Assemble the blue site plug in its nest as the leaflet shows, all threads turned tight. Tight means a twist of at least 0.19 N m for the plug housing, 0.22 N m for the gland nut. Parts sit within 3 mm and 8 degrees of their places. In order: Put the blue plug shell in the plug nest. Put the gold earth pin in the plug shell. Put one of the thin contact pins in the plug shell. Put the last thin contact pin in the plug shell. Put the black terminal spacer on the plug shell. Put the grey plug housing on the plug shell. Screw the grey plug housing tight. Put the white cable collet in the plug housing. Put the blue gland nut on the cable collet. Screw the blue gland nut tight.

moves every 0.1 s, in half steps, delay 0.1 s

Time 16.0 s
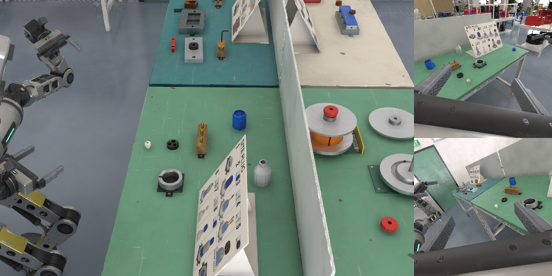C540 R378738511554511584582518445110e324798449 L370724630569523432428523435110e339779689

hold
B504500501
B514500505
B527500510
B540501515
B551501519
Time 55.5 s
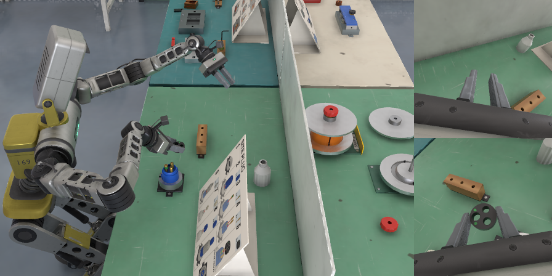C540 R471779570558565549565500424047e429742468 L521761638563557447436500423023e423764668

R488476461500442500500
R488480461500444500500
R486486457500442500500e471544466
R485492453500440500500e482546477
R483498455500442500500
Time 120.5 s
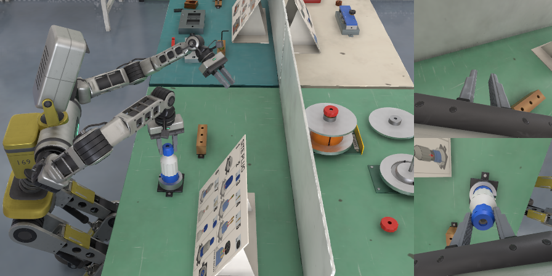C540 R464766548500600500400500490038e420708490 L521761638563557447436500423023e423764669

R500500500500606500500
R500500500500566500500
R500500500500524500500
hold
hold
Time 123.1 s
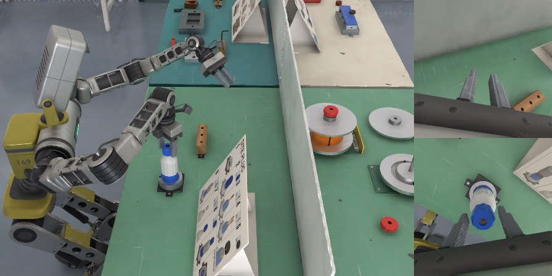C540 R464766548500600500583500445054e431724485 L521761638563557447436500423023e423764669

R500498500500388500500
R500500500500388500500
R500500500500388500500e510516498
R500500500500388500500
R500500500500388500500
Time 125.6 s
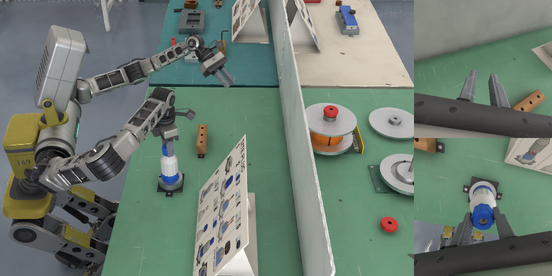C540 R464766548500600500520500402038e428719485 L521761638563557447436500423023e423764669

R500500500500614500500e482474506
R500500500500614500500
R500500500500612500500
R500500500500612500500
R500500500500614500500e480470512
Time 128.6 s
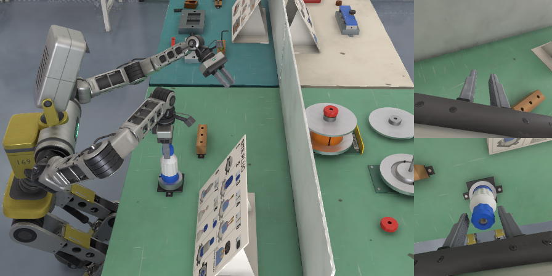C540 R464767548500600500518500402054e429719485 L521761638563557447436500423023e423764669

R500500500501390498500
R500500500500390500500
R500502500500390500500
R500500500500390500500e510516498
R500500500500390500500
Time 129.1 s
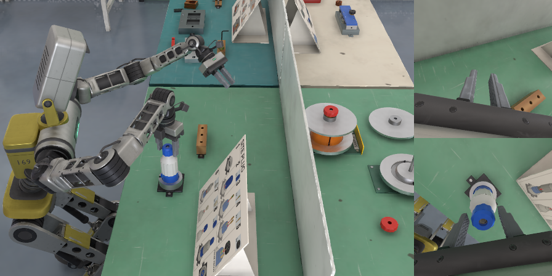C540 R464767547500600500594500465054e432725484 L521761638563557447436500423023e423764669

R499500502500390500500
R500502500500390500500
R498500499500390500500e509514502
R500500500500390500500
R500500500500390500500
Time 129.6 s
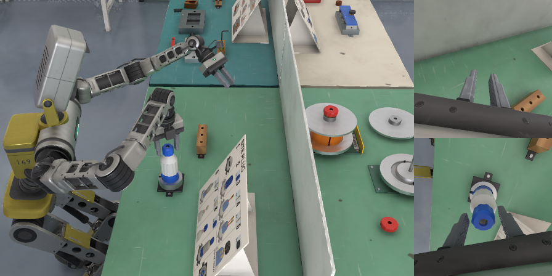C540 R464767548500600500578500562054e435730484 L521761638563557447436500423023e423764669

R500502500500390500500e504506501
R500500500500398500500e497494500
R500500500500436500500
R500500500500476500470
R500500500
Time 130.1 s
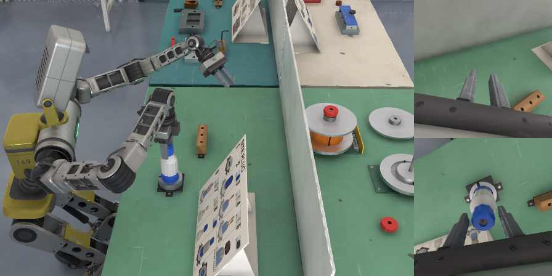C540 R464767547500600500519500598049e435731484 L521761638563557447436500423023e423764669

hold
hold
R500500500500508500500
R500500500500546500500
R500500500500588500500
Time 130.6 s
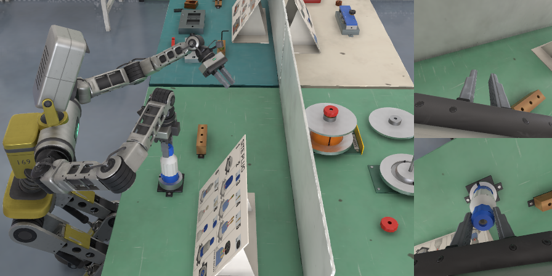C540 R464767548500600500533500594037e435730484 L521761638563557447436500423023e423764669

R500500500500610500500e489478501
R500500500500614500500
R500500500500614500500
R500500500500612500500e489478501
R500500500500612500500
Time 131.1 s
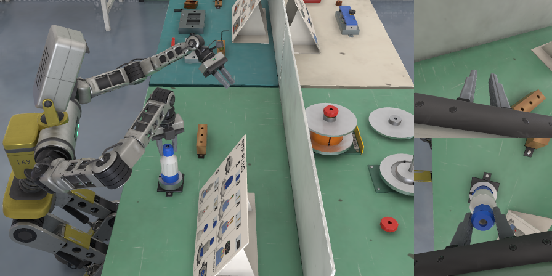C540 R464767548500600500598500519037e432725484 L521761638563557447436500423023e423764669

R498500499500614500500
R498500499500614500500e486478504
R500500500499612502500
R500500500499612502500
R498500499499614502500e484474507
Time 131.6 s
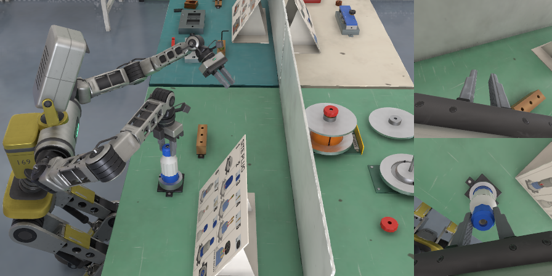C540 R464767548500600500565500424037e429719485 L521761638563557447436500423023e423764669

R498500499500614500500
R498500499500612500500
R500500500499612502500
R499500502499614502500e483472514
R497500500500614500500
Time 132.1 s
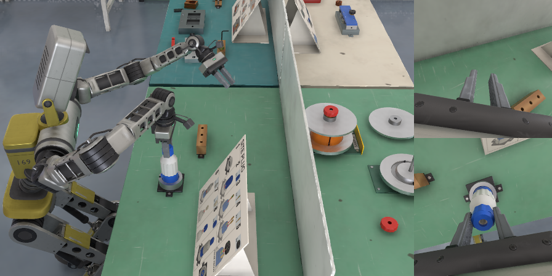C540 R464767548500600500466500406037e424713488 L521761638563557447436500423023e423764669

R497500500500612500500
R500500500502612501500
R500500500502614501500e489486509
R500500500502614501500
R499500502500604500500
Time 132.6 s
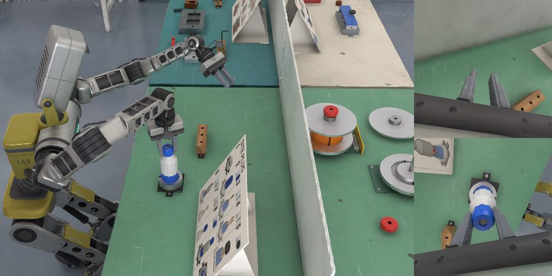C540 R464767547500600500401500483037e420707490 L521761638563557447436500423023e423764669

R499500502500566500500
R500500500502528501500
hold
hold
R500500500500504500527
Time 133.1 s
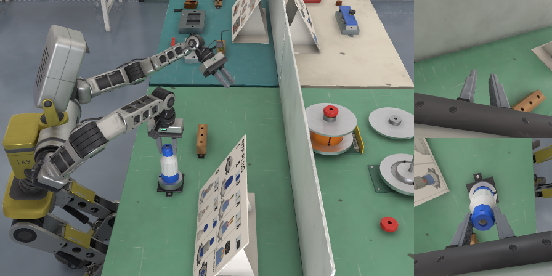C540 R464767547500600500401500511037e419705492 L521761638563557447436500423023e423764669

hold
hold
hold
R500494500
R500472500
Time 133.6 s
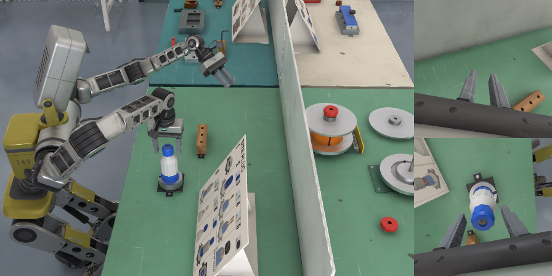C540 R464767547500600500401500512064e418705492 L521761638563557447436500423023e423764669

R497448500
R485442496
R469448490
R444462479e467494462
R422472471e462502442
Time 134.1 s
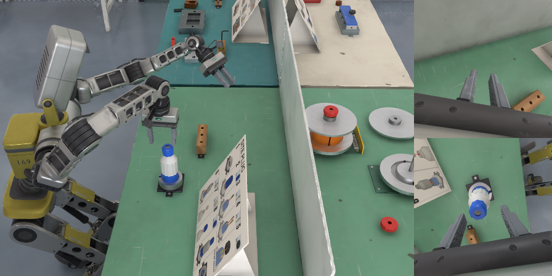C540 R457754545500600500401500512064e412702489 L521761638563557447436500423023e423764669

R412478465
R410480467
R425486474e465510455
R447490482e486516464
R474496491
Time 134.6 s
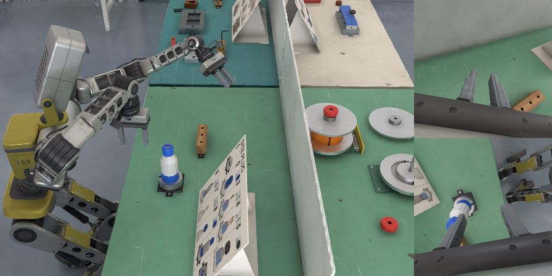C540 R437749538501600500401501512064e403704475 L521761638563557447436500423023e423764669

hold
R500500500
hold
hold
hold
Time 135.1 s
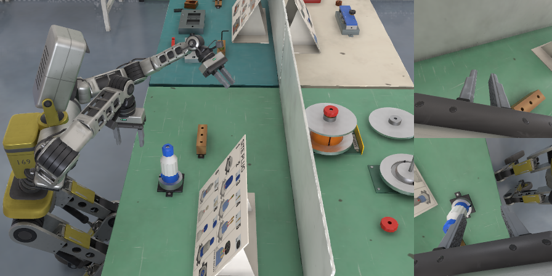C540 R436749537500600500401500512064e402705474 L521761638563557447436500423023e423764669

hold
hold
hold
hold
hold
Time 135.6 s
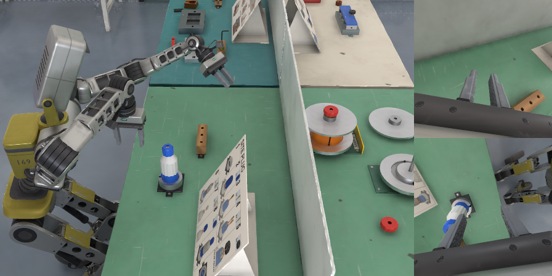C540 R436749537500600500401500512064e403705474 L521761638563557447436500423023e423764669

hold
hold
hold
hold
hold
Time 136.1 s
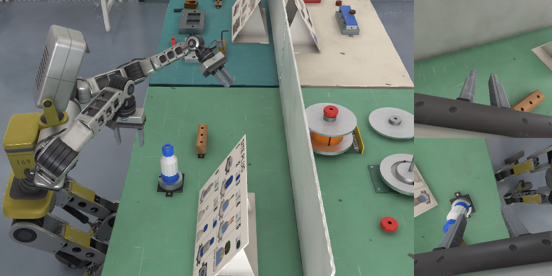C540 R436749537500600500401500512064e403705474 L521761638563557447436500423023e423764669

done
